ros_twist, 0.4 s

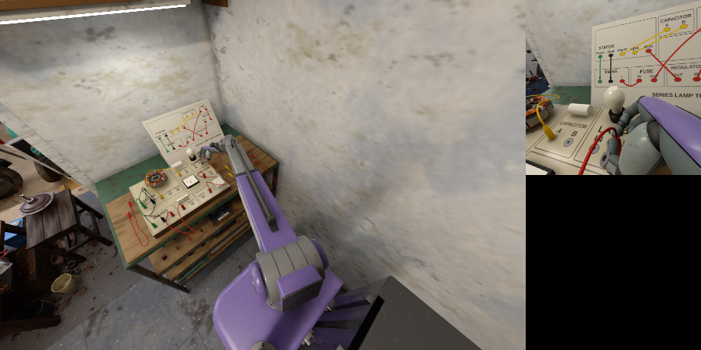R 809 -100 930, 0 74 -68, 100 0 0, 0, tips 20 39 102, 20 55 102, 7 32 70, -8 28 64, -17 30 56. Base. Head -42 50. Camera 12 120 1673, 48 -43 -76, -67 -74 0

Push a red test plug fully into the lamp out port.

twist: {linear: {x: 0.001, y: 0.000, z: 0.012}, angular: {x: 0.00, y: -0.01, z: 0.00}}
gripper: {position: 0.000}
thumb: {thumb_x: -0.006, thumb_y: -0.049, thumb_z: 0.030}
index: {index_x: -0.012, index_y: 0.051, index_z: 0.033}
middle: {middle_x: 0.000, middle_y: 0.009, middle_z: 0.023}
ring: {ring_x: -0.002, ring_y: 0.004, ring_z: 0.020}
little: {little_x: -0.001, little_y: 0.001, little_z: 0.023}
cmd_vel: {linear: {x: 0.000, y: 0.000}, angular: {z: 0.000}}
head: {pan: 0.00, tilt: 0.00}
